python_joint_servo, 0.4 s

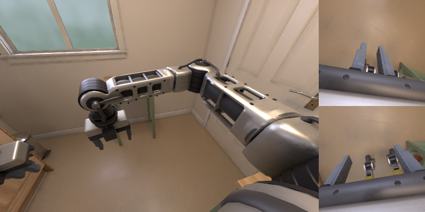R joints 94 19 -91 105 -94 89 -90, 404 -18 156, 14 -1 -99, -7 -100 0, 87. L joints 102 60 -102 126 -102 78 -113, 415 218 160, 31 -1 -95, 0 -100 1, 22. Torso joints 454. Base. Head -29 35. Camera 116 -42 484, 72 -39 -58, -48 -88 0
right.servo_j([1.640, 0.336, -1.596, 1.841, -1.646, 1.555, -1.569])
right.gripper.move(0.087)
left.servo_j([1.786, 1.052, -1.775, 2.197, -1.779, 1.362, -1.965])
left.gripper.move(0.022)
torso.move(0.454)
base.move(0.000, 0.000, 0.000)
head.move(-0.500, 0.619)

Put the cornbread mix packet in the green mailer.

right.servo_j([1.639, 0.339, -1.596, 1.840, -1.646, 1.554, -1.573])
left.servo_j([1.786, 1.046, -1.775, 2.192, -1.779, 1.362, -1.964])
base.move(0.081, -0.007, -0.176)
